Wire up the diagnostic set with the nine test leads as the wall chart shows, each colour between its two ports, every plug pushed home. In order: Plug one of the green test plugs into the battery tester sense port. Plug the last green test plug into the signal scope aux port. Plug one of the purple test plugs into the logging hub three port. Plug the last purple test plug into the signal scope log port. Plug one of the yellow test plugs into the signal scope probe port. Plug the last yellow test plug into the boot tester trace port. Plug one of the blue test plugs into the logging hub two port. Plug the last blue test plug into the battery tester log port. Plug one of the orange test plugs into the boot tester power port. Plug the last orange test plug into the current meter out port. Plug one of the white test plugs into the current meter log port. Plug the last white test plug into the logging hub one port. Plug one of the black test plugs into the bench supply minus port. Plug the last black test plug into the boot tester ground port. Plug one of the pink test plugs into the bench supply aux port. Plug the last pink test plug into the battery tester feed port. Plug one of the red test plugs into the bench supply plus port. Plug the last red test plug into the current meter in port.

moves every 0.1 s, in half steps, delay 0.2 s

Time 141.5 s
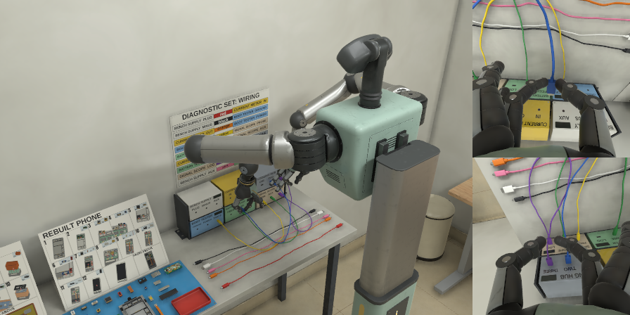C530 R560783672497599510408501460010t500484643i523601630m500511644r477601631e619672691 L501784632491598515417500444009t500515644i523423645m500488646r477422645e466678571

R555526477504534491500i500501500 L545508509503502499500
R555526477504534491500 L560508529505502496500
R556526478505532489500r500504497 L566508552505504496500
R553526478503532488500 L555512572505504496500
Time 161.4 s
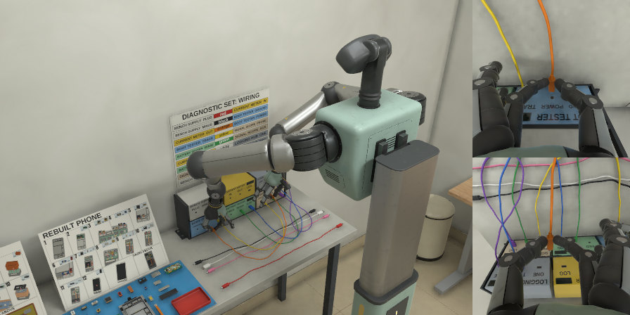C530 R533785654490598514417500444007t500485644i523579644m500510646r477580644e595678678 L469811636490598518412500453007t500514644i523420644m500490646r477420644e468691566

L498498503t500491497i500498499m500514494r500498499
L495498507500498500500t500487494i500499500m500520490r500499499
L497496508i500501501m500521490r500501500
L500496507t500487494r500502501
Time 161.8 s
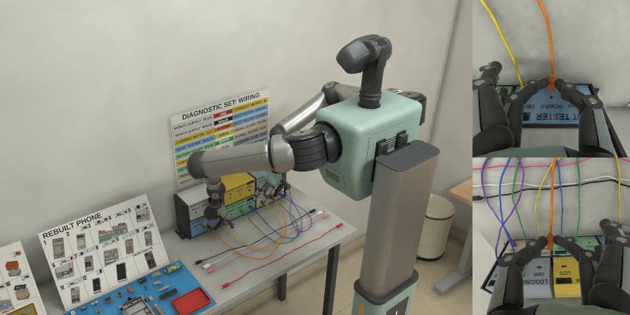C530 R533785654490598514417500444007t500485644i523579644m500510646r477580644e595678678 L468811636490598518412500453006t500514644i523419643m500490646r477420644e468691567

L497496508i500503501
L497498508i500502501
L498498506
L498498506
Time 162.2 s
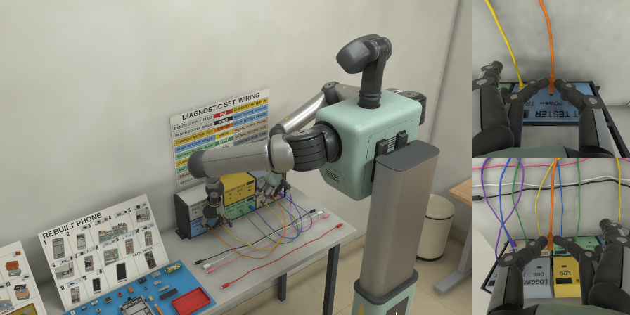C530 R533785654490598514417500444007t500485644i523579644m500510646r477580644e595678678 L467811638490598518412500453005t500513644i523422645m500490646r477421644e469691568

L497498505
L499498504
L502496501
hold
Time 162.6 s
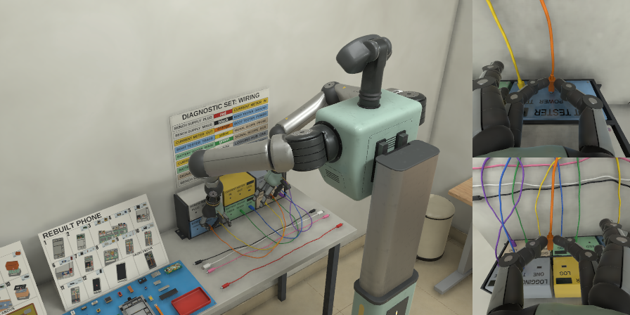C530 R533785654490598514417500444007t500485644i523579644m500510646r477580644e595678678 L466812640491598518412500453005t500513644i523422645m500490646r477421644e469691569

Li500501500r500501501
hold
L502498501
L499498504
L498498506502500501500t500486493m500523488
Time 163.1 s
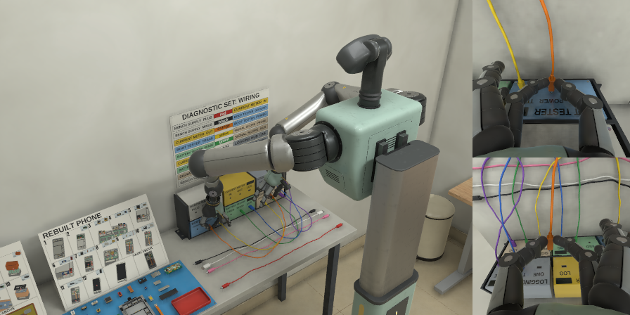C530 R533785654490598514417500444007t500485644i523579644m500510646r477580644e595678678 L466811640490598518412500453005t500513644i523423645m500490646r477422645e469691569

L497498508t500483492m500527485
L497498508t500480490m500531482
L496496509t500478488m500535478
L494496513t500475486m500538474
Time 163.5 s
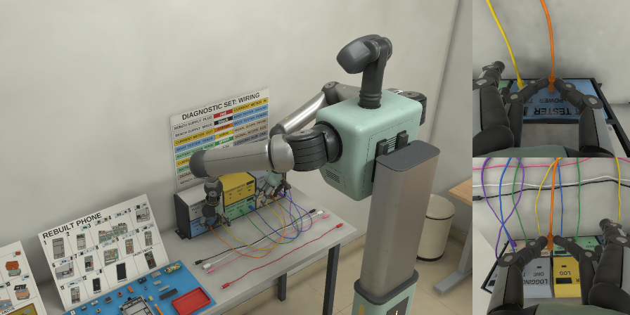C530 R533785654490598514417500444007t500485644i523579644m500510646r477580644e595678678 L466812640490598518412500453005t500513644i523423645m500490646r477422645e470691570

L494498515t500473484m500541470
L494498515
L492496516
L492496516t500474485
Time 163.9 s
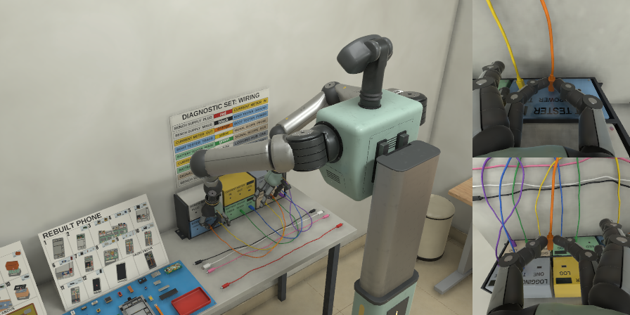C530 R533785654490598514417500444007t500485644i523579644m500510646r477580644e595678678 L466812641491598518412500453004t500512643i523423645m500490646r477422645e470692571

hold
hold
L495498514
L495496514
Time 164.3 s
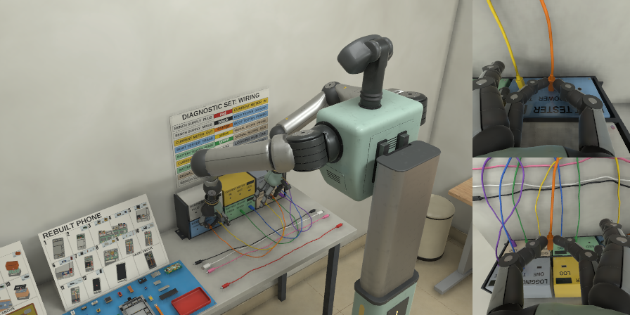C530 R533785654490598514417500444007t500485644i523579644m500510646r477580644e595678678 L465812642491598518412500453004t500511643i523423645m500490646r477422645e470692572

L494496515
L493496517502502501500
hold
hold
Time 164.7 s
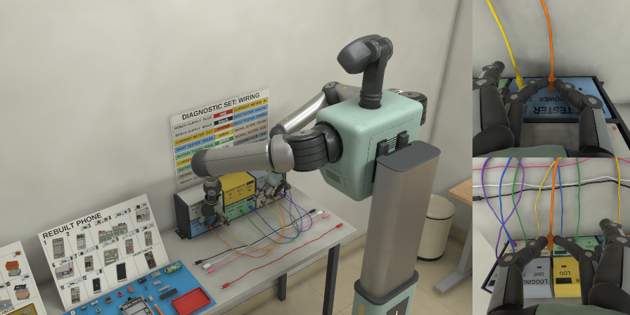C530 R533784654490598514417500444007t500485644i523579644m500510646r477580644e595678678 L465812642491598518412500453004t500511643i523423645m500490646r477422645e471692572

L500496507t500476487m500539473
L504496501t500483492m500529484e498494496
R503500499 L504496498t500494498m500511496e498494499
Lt500500499m500500501e500500500
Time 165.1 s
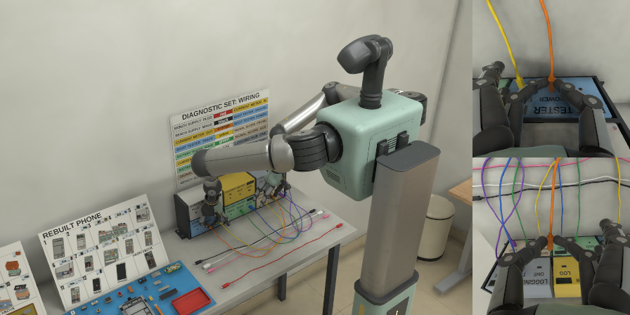C530 R533785654490598514417500444007t500485644i523579644m500510646r477580644e595678678 L465812642491598518412500453004t500512643i523423645m500490646r477422645e470692572

Lt500500499m500500499
Lt500500499m500500499
Lt500500499m500500499
Lt500502500m500498499
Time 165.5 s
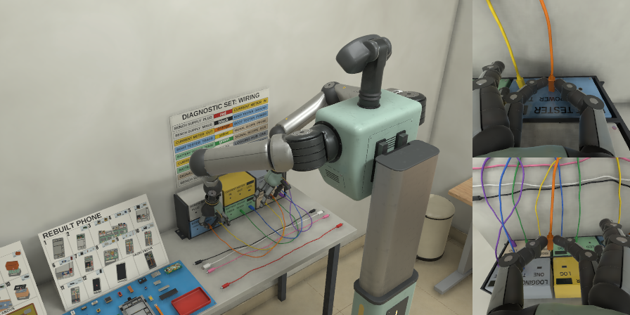C530 R533785654490598514417500444007t500485644i523579644m500510646r477580644e595678678 L465812642491598518411500454008t500514643i523423645m500488647r477422645e470691571

Lt500503500m500498499
Lt500503500m500498499
Li500495498m500498500r500495498
Lt500502501i500485492m500497501r500486492
Li500483491r500483489
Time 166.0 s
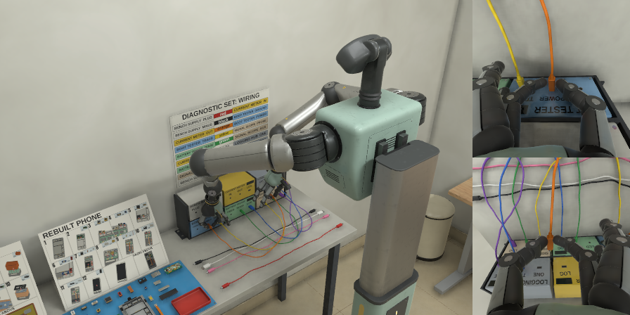C530 R533785654490598514417500444007t500485644i523579644m500510646r477580644e595678678 L465812642491598519411500454014t500517643i523422645m500485646r477421645e470691571

L504496498i500484490r500484489
L506488495t500501501i500488491r500488491
L511476488i500494495r500492494
L519462476i500493494r500495496
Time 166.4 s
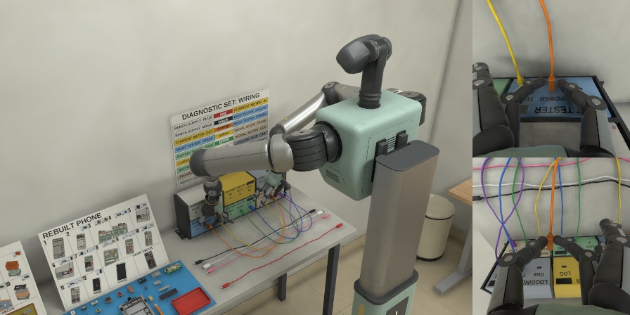C530 R533785654490598514417500444007t500485644i523579644m500510646r477580644e595678678 L466811641491598519411500454017t500518644i523403634m500483647r477403634e469691570

L528450463501498498500i500496496
L531444451501494498500i500496496e477462455
L531442444498490499500t500502500m500498500r500499499e480464455
L522442450498480496500t500503500m500497500e485470458
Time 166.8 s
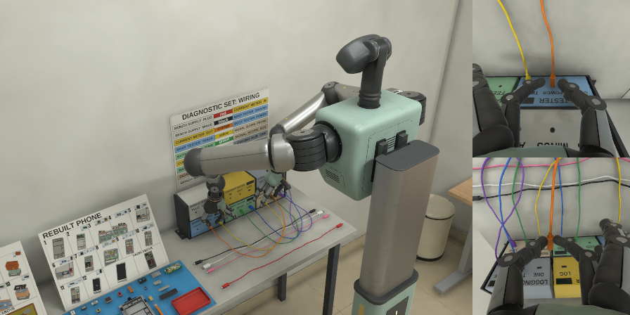C530 R533785654490598514417500444007t500485644i523579644m500510646r477580644e595678678 L470801634491598519412501452018t500519645i523399631m500483647r477398630e465684561

L511448459499468494500e490480464
L503460468499464494500
L498472474499464494500
L495480475498464496500
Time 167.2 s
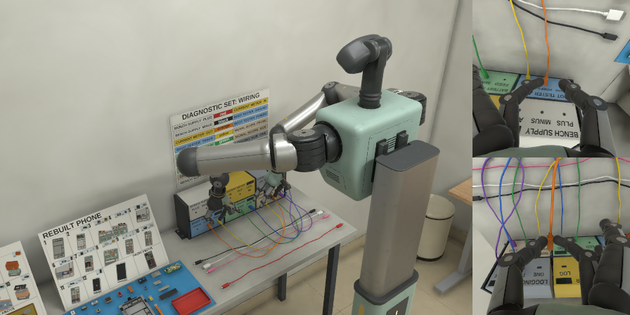C530 R533785654490598514417500444007t500485644i523579644m500510646r477580644e595678678 L473791625490598517422503437023t500521645i523398629m500481647r477398629e462679554

R498496499 L496484473498464496500
R473492496502496501500 L498488474499464494500
R446488494502492501500 L498490474499464494500
R422486493502488501500 L495494475499464494500
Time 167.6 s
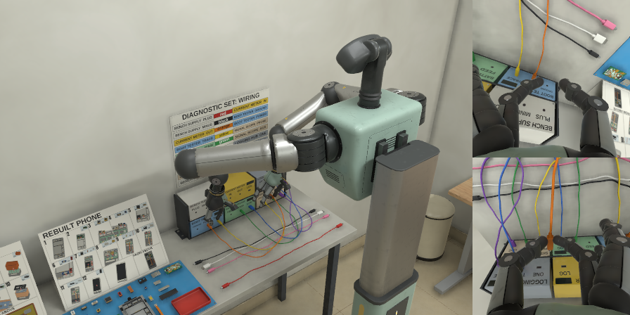C530 R530784654490598515418500443007t500485644i523579644m500510646r477580644e593678676 L471787619489599513445505416024t500522645i523398629m500480647r477398629e462678547

R410488494503486502500 L494496474499464494500
R423500503503490502500t500506498i500501500m500492497 L495496475498464496500
R444512515501494503500t500505498m500493497 L498496474498464496500e499496494
R463522526501496503500t500506498m500491496r500499500 L500498476499464494500
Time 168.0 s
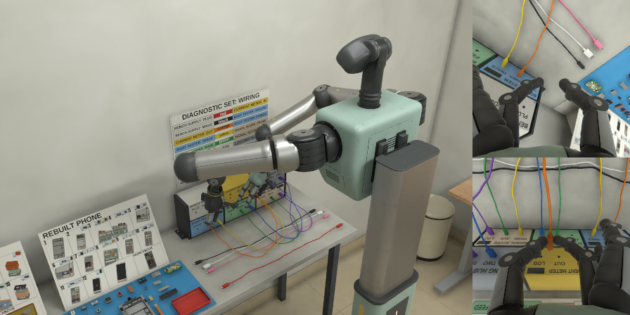C530 R514783653488598515423500437007t500485644i523579644m500510646r477580644e584677669 L470786614490599510467506406024t500522645i523398629m500480647r477398629e461678544

R477528530i500499500m500492497 L500498476499464494500
R485526526t500505498m500493497 L498500474498464496500
R488520518 L496504473498464496500
R494508508 L495508475501466496500
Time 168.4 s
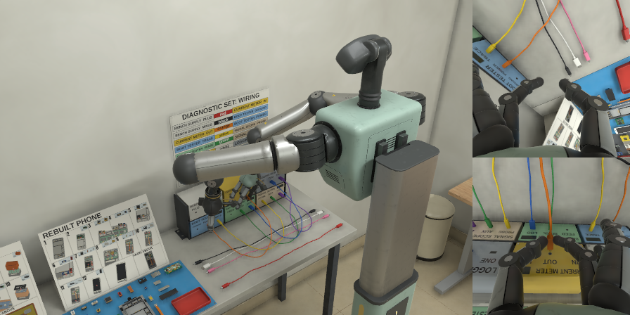C530 R505788659487598515424500435006t500486644i523579644m500510646r477579644e579681662 L469786608492599506495506400024t500522645i523398629m500480647r477398629e461678541

Ri500501500r500501500 L495512472501464496500
L496516473499464494500
L496524473499464494500
L495542472498466496500
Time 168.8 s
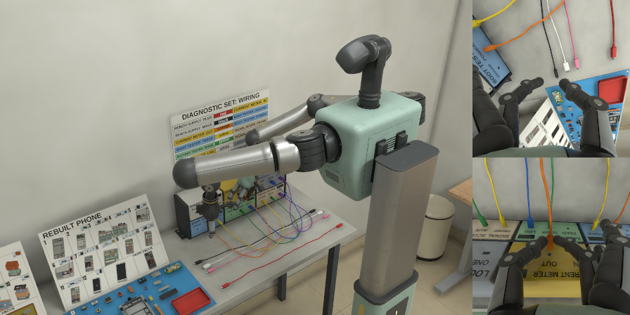C530 R504790661487598515424500435007t500486644i523580644m500510646r477580644e578683660 L467789602495600503526504404024t500522645i523398629m500480647r477398629e462680536

L496558471499466497500e503518502
L496568473499472497500
L495570475499478497500
L498560482501482498500
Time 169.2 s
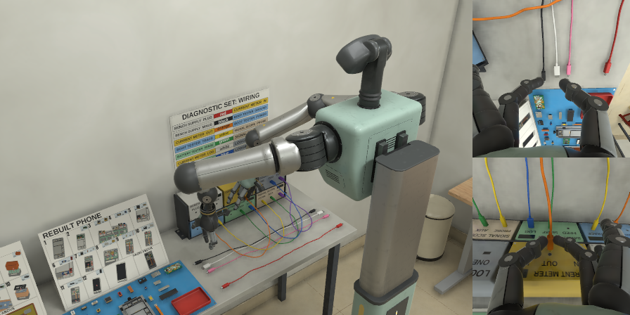C530 R504790661487598515424500435007t500486644i523580644m500510646r477580644e578683660 L466801596498600501550502413024t500522645i523398629m500480647r477398629e462684536

L499546487501486498500
L500522493
L502504497
hold
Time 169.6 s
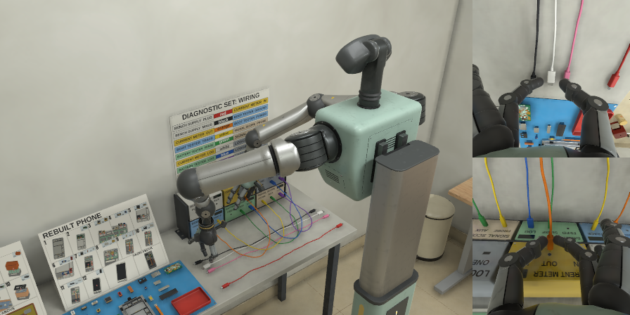C530 R504790661487598515424500435007t500486644i523580644m500510646r477580644e578683660 L465812593499600500558501419024t500522645i523398629m500480647r477398629e464689537

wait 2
R501498503499500502500t500506498i500501499m500491496r500501499
R500498507t500511496i500502499m500484493r500502499
R499498509497500501500t500513495i500501500m500481491r500501500
R499498509i500499501m500480490r500499501
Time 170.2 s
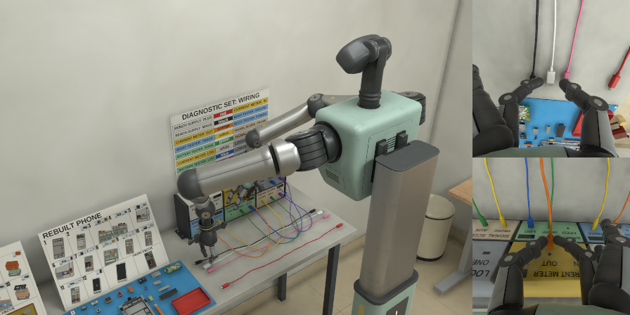C530 R504790661486598515424499435006t500486644i523580644m500510646r477580644e578683661 L465812593499600501558501419024t500522645i523398629m500480647r477398629e464689537

R497498508499500502500i500497501r500497501
R498498506r500497501
R498498506i500498501
R499498504
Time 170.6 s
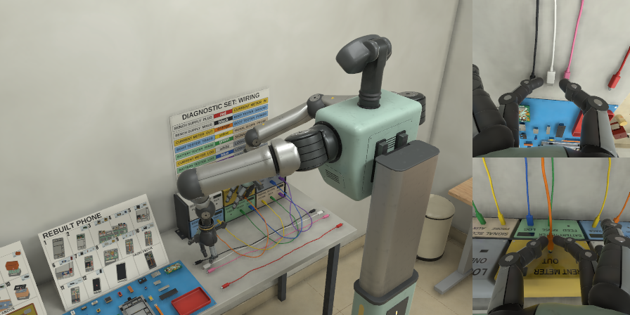C530 R503790663486598514424498435005t500487644i523580644m500510646r477580644e578683660 L465812593499600501558501419024t500522645i523398629m500480647r477398629e464689537

Rt500514494m500478489
Rt500517492m500474486
Rt500520490m500470482
Rt500522488m500466479
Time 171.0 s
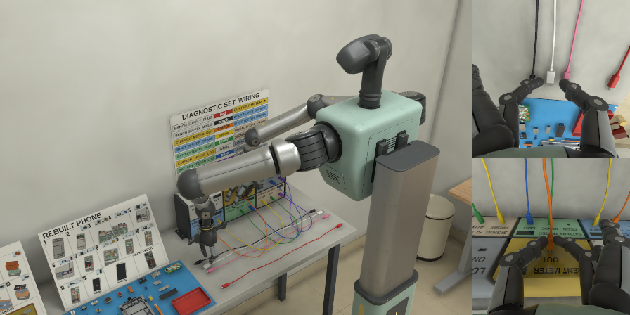C530 R502790664486598514424498435005t500487644i523578645m500510646r477578645e577684660 L465812593499600501558501419024t500522645i523398629m500480647r477398629e464689537

R501496503t500526485m500462473
R499496504t500527484m500460471
R498496506
R497498508
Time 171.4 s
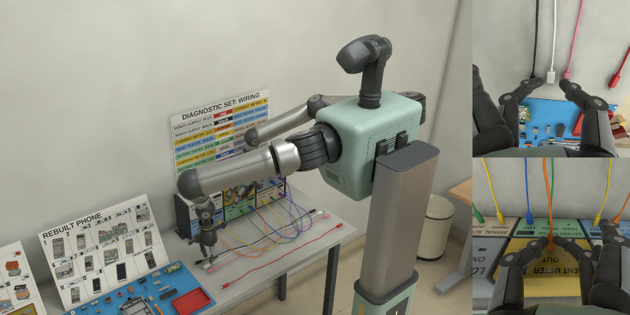C530 R502790664486598513424498435004t500488643i523578645m500509646r477578645e577683660 L465812593499600501558501418024t500522645i523398629m500480647r477398629e464689537

R496498509
R495498511
R497498512
R495498514
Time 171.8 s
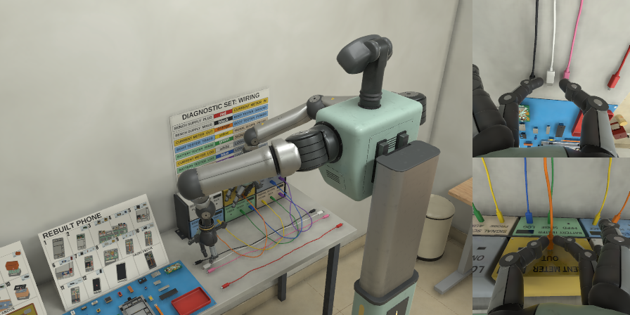C530 R501790665486598513424498435004t500488643i523578645m500509646r477578645e577684659 L465812593499600501558501419024t500522645i523398629m500480647r477398629e464689537

R494498515
R493498517
R493498517
hold
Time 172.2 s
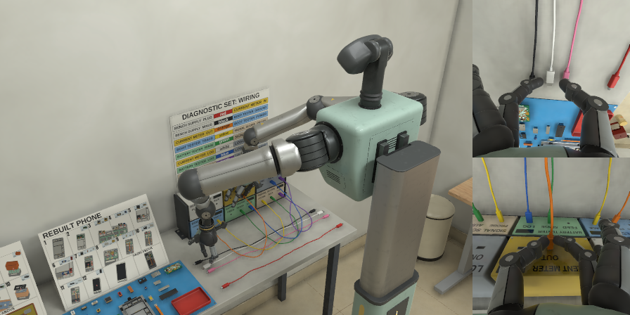C530 R501790665486598513424498435004t500488643i523578645m500510646r477578645e576684658 L465812593499600501558501419024t500522645i523398629m500480647r477398629e464689537

R495496511
hold
hold
R499496504
R503496499t500520490m500467480
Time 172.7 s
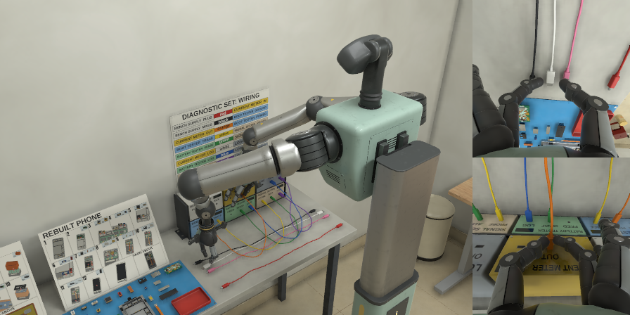C530 R501790666486598513424498435004t500488643i523578645m500510646r477578645e576684658 L465812593499600501558501418024t500522645i523398629m500480647r477398629e464689537

R503496499t500507497m500488495
Rt500499500m500499500
Rm500501500
hold
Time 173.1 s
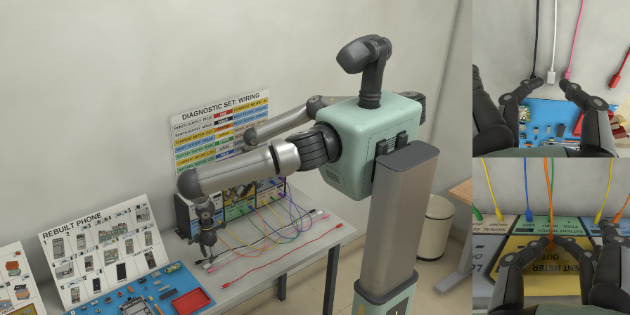C530 R501790666486598514424498435005t500487643i523578645m500510646r477578645e577684659 L465812593499600501558501418024t500522645i523398629m500480647r477398629e464689537

Rt500500499m500500499
Rt500498499m500502499
hold
Rt500498500
